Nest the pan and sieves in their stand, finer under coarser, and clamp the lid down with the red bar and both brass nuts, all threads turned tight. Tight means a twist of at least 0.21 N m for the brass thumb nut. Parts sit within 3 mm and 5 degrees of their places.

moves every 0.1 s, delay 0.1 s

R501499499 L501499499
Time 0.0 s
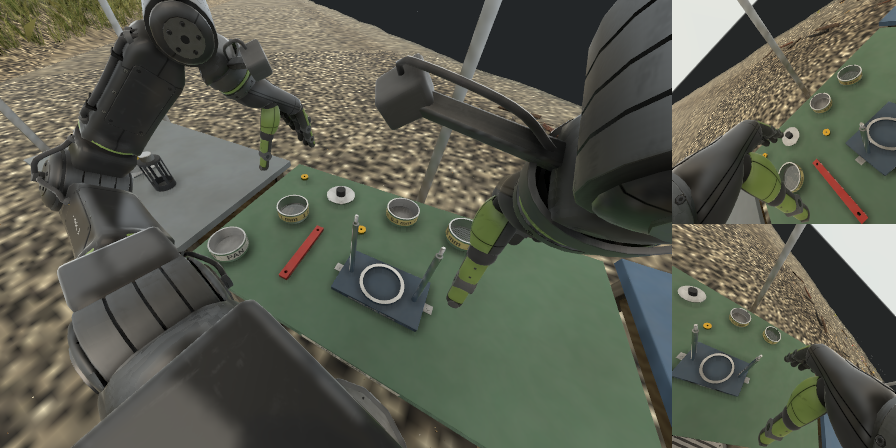C547 R539550288500600500565500576096t515488623i521606624m504606625r487607622l472604602e592499235 L476554352500600500435499424096t515512623i521394624m504394625r487393622l472396602e402552324 E540547

hold
Li501500500r500511501l500502501
Li502500500m501500500r500542494l502524507
Lm502500500r502564467l506554496
Li502500500r503552448l507562468
Lr502525456l504538454
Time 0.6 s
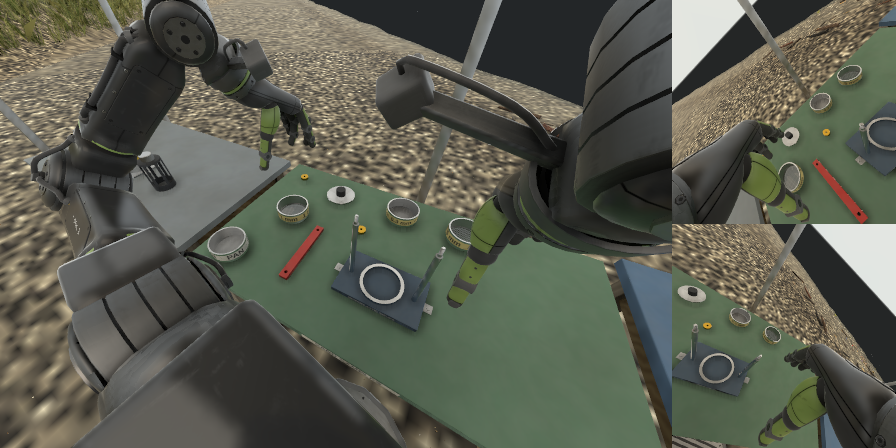C547 R539550288500600500565500576096t515488623i521606624m504606625r487607622l472604602e592499235 L476555352500600499435499424096t515512623i523395624m505394625r488436614l474422609e402552324 E540547

Ll502512462
Lr500500495l500500484
Lr500499495l501500495
hold
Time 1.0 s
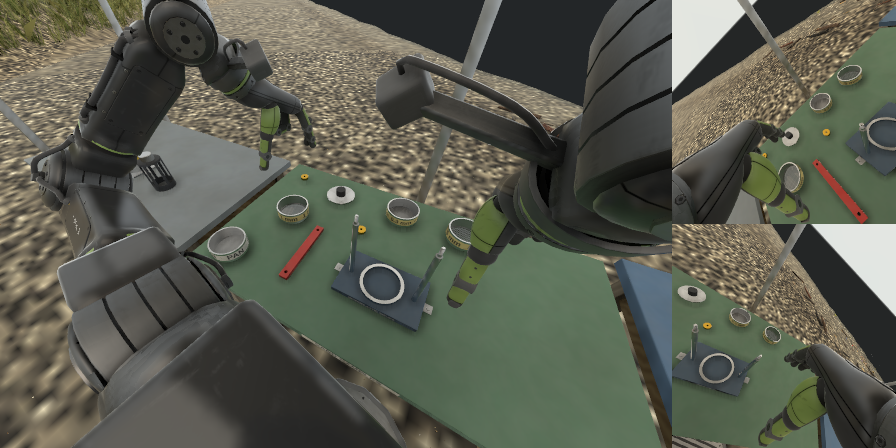C547 R539550288500600500565500576096t515488623i521606624m504606625r487607622l472604602e592499235 L476555352500600500435499424096t515512623i524395624m506394625r490461571l479461562e402552324 E540547

Ri501500500r500489501l500498501
Ri502500500m501500500r500458494l502476507 Ll500500499
Rm502500500r502436467l506446496
Rm502500500r503448447l507438468
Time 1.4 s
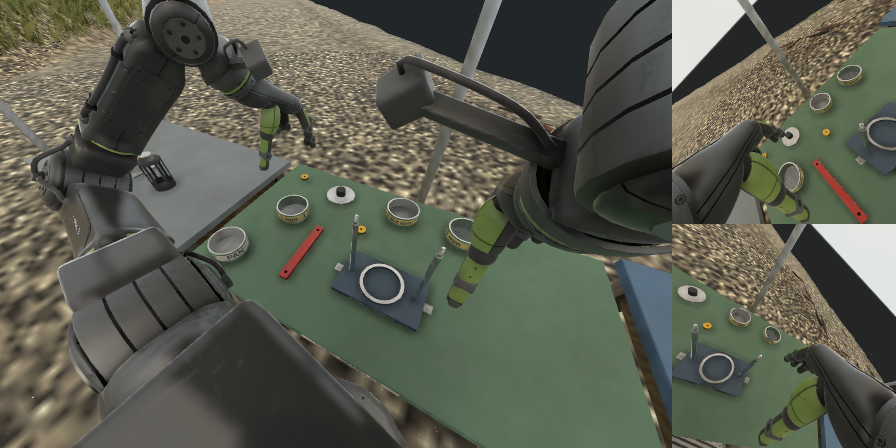C547 R539550288500600500565500576096t515488623i522605624m504606625r487591622l472598605e592499235 L476555352500600500435499424096t515512623i524395624m506394625r490460567l479461560e402552324 E540547

Ri501500500r502475456l504462454
Rl502488462
Rl500500484
Rr500501495l501500495
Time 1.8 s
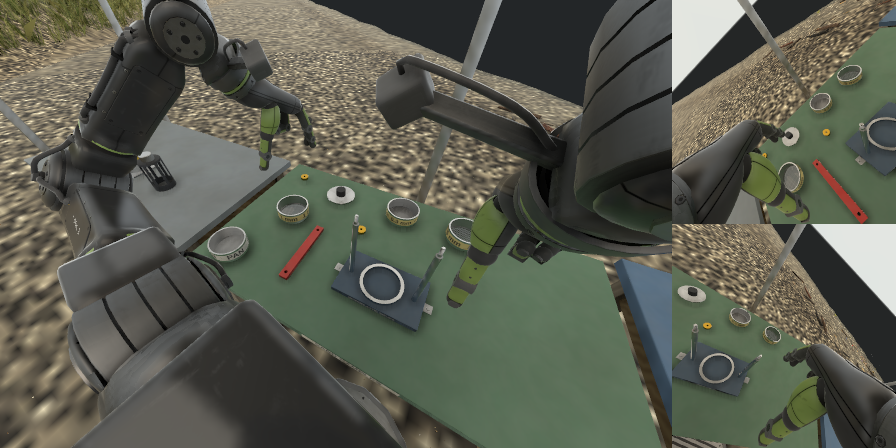C547 R539550288500600500565500576096t515488623i524605624m506606625r490539571l478539565e592499235 L476555352500600500435499424096t515512623i524395624m506394625r490460566l479461560e402552324 E540547

B500502504
B501508516
Rl500500499 B501516531
B501523546
